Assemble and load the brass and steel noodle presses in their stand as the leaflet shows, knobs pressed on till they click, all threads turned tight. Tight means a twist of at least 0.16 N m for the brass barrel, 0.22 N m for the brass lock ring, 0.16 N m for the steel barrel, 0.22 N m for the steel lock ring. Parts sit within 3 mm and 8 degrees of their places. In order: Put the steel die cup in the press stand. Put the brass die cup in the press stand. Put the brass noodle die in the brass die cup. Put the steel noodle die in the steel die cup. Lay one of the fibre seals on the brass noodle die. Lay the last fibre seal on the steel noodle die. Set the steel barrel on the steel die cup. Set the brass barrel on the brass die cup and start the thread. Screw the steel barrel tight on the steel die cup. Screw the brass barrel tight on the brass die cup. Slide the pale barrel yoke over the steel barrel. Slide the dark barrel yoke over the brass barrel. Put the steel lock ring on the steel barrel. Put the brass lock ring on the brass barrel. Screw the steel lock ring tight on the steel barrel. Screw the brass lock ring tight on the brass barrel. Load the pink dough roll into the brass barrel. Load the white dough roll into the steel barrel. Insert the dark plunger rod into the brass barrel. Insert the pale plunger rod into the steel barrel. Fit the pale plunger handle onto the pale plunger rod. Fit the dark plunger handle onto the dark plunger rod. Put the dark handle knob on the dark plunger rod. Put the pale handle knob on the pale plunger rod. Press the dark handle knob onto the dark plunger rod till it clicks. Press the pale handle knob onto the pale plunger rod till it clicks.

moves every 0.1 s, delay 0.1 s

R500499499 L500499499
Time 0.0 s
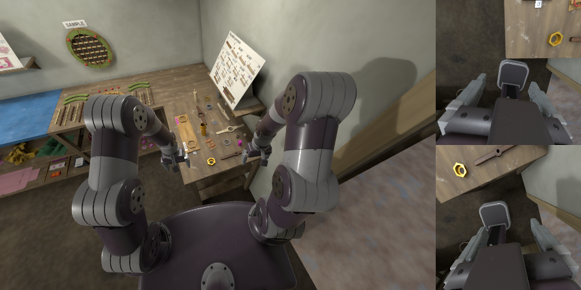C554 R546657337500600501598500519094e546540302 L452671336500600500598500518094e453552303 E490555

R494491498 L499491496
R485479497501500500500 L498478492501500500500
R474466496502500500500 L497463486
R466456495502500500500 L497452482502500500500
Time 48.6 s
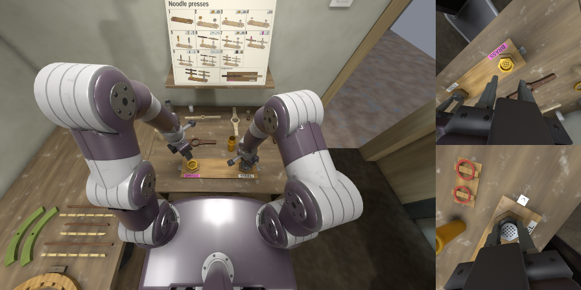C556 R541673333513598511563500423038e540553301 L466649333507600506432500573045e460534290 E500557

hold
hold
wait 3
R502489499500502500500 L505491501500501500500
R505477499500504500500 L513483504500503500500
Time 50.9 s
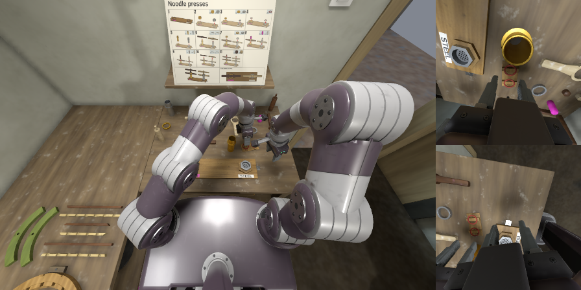C556 R566649333516599505533500406045e553538287 L541666364516599500493501600045e498571317 E500557

L501511499
hold
hold
R499499499 L499500500
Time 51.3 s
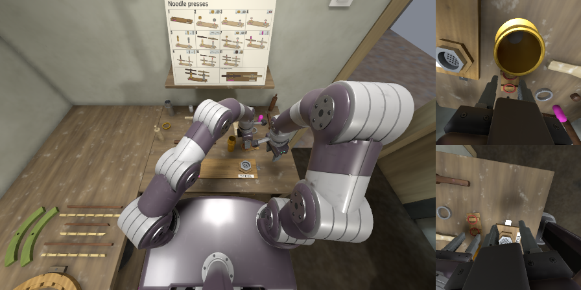C556 R566649333516599505534500406045e553538287 L543672364517599500495501600045e500575318 E500557

hold
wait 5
R498499499 L498498499
hold
hold
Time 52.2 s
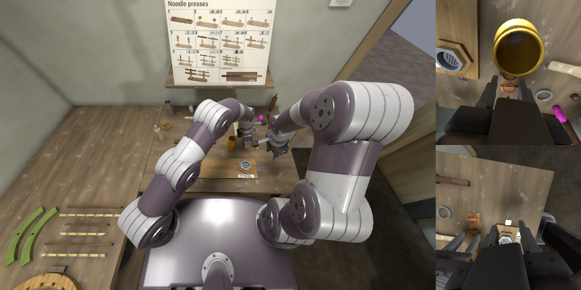C556 R566649333516599505533500406045e553538287 L542672364517598501495500600045e500575318 E500557

hold
L502511501
L505521502500499500500
L504520501
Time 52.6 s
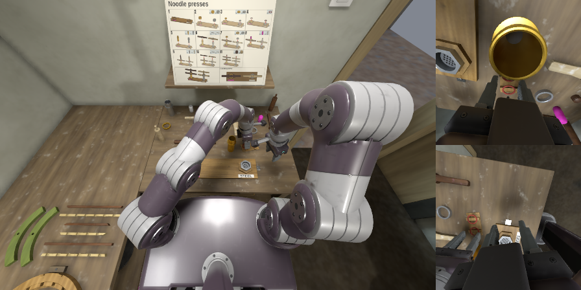C556 R565649333516599505533500406045e553538287 L543674365517598501495500600045e500576319 E500557

L502513500
L501506499
hold
hold
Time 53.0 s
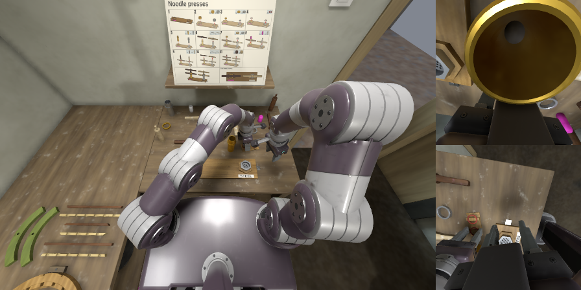C556 R565649333516599505533500406045e553538287 L544680365517599501494500600045e502581320 E500557

hold
L499500499500500500482
hold
hold
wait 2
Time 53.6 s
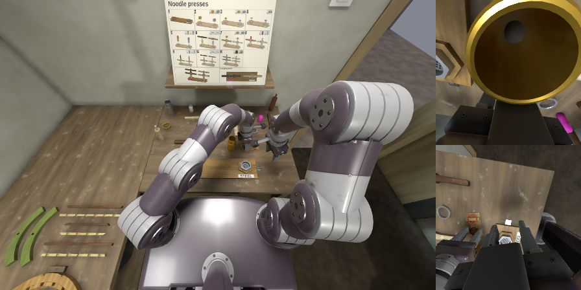C556 R565649333516599505533500406045e553538287 L544680366517599501494500600036e502581320 E500557

hold
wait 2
L499489499
L498475499
L497457498500502500500
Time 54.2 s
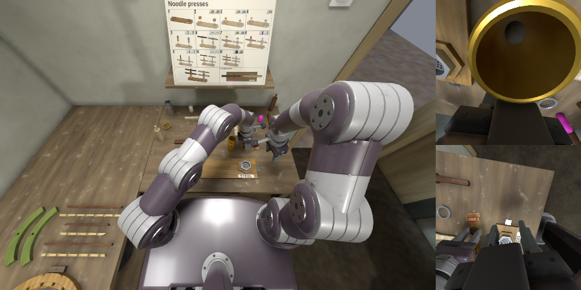C556 R565649333516599505533500406045e553538287 L544679365517599501494500600036e501580320 E500557

L492446495500503500500
L484441492500503500500
L475444489499504500500
L463456484499504501500
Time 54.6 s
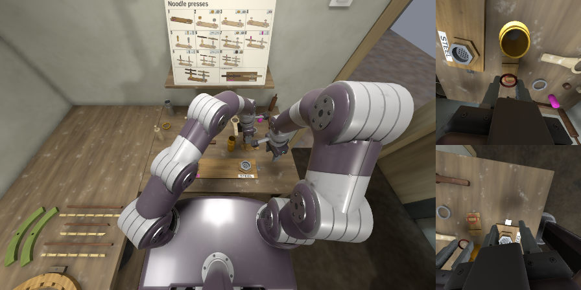C556 R565649333516599505533500406045e553538287 L541658364518598501497499600036e496565315 E500557

L452470479499504501500
L445488476499505501500
L442502474499505501500
L441512474499504501500
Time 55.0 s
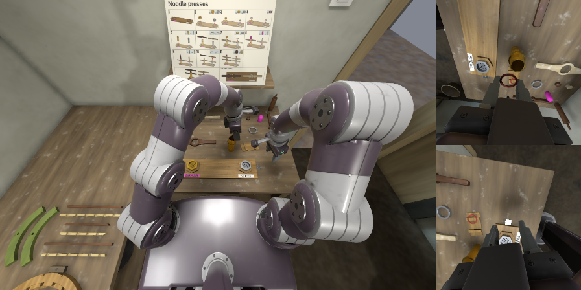C556 R565649333516599505533500406045e553538288 L523645356518598500504499600036e484549307 E500557

L442516474499504501500
L442518474500504501500
L443519474500504501500
L443522475500504501500
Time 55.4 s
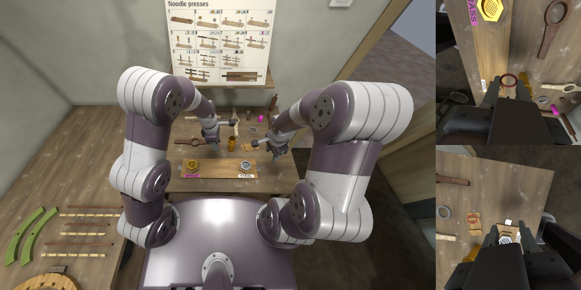C556 R566649333516599505533500406045e553538287 L499651345518598499510499600036e473543303 E500557

L446524476499504502500
L454526479499503502500
L463526483500503501500
L477524489
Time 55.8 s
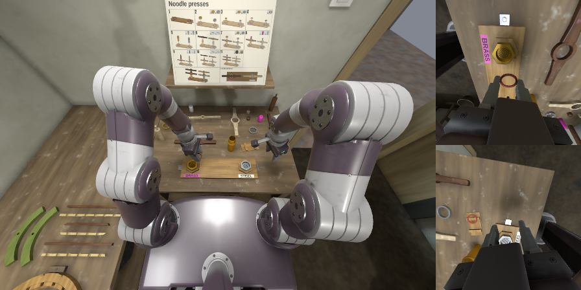C556 R566649333516599505533500406045e553538288 L477661335518598497515500599036e463543305 E500557

L489520493
L496511497
hold
hold
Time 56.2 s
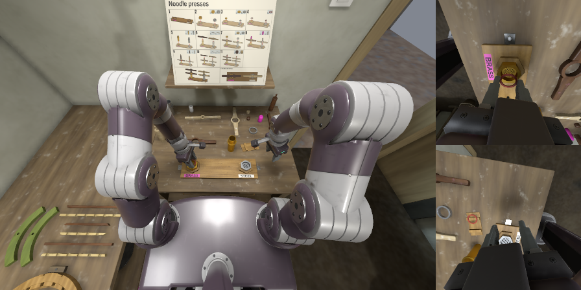C556 R566649333516599505533500406045e553538287 L471669332517598497517500599036e460548309 E500557

hold
hold
L500500499
hold
hold
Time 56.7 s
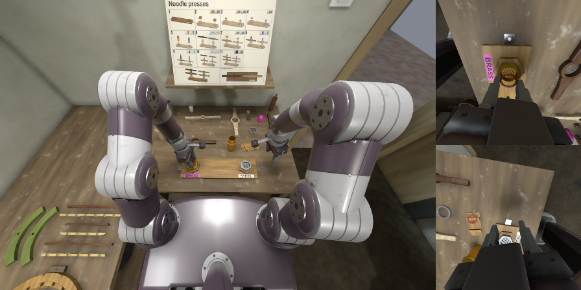C556 R566649333516599505533500406045e553538288 L471670332517598497517500599036e460548310 E500557

R500499499
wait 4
L501499499
hold
hold
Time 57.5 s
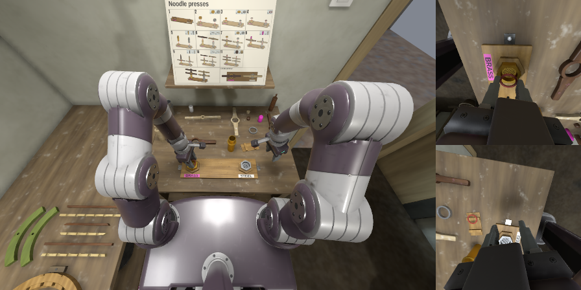C556 R566649333516599505533500406045e553538287 L471670332517598497517500599036e460548310 E500557

hold
L499506499500500499500
L498511499499500497500
L498509499e496509510
L499504499e498504505
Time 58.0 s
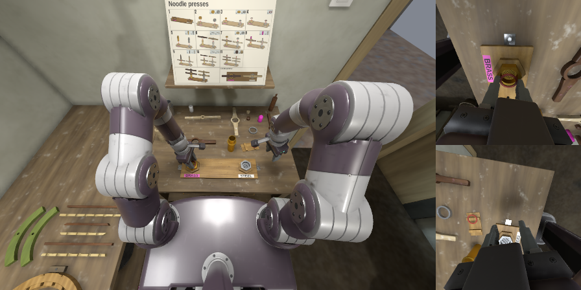C556 R566649333516599505534500406045e553538288 L471672332519598496517501599036e459550312 E500557

Le500501502
L500500499501500500515
L500499499
hold
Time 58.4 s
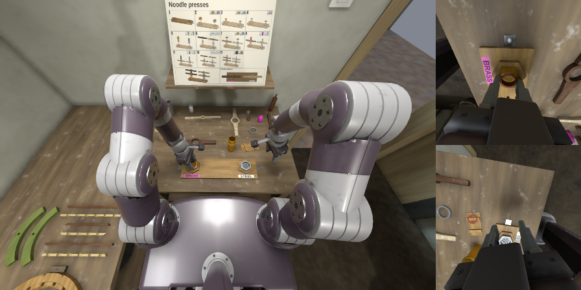C556 R566649333516599505533500406045e553538288 L471674332520598497517500599038e459552313 E500557

hold
hold
hold
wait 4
R499492502 L499487501500498499500
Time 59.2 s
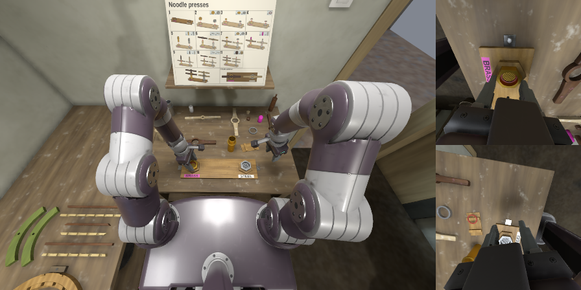C556 R566649333516599505533500406045e553538288 L471674332520598497517500599051e459552313 E500557

R498486507500500501500 L496474506500494498500
R494492520500500502500 L487466519499488496500
R490504533499500504500 L479464533499483493507
R487517544498500505500 L471468545500480492500
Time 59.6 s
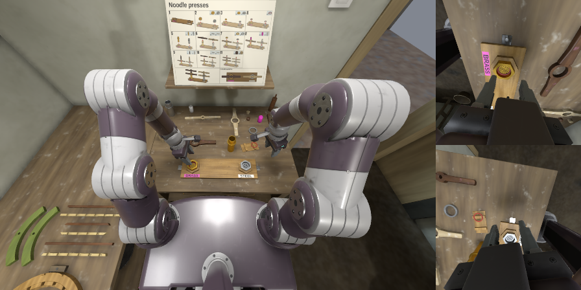C556 R564646339514599505533500406045e553538289 L467663338525597499504500600051e456546309 E500557

R486525549498500506500 L467474550500478492500
R486531549498500507500 L465478554501475491500
R488534544499500506500 L465481554503474491500
R490535535500500505500 L463482555504473491500
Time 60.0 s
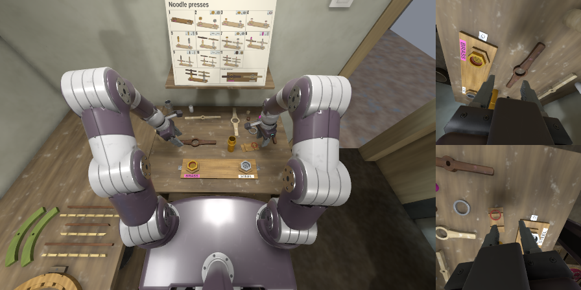C557 R558657359505600500533498406045e553549308 L453652359535593510471501596058e446546308 E500557

R493534523500500504500 L463483554505473492500
R496528511501500503500 L463483555506473492500
R499520503 L462483557507473493500
R500510500 L463486557507474494500
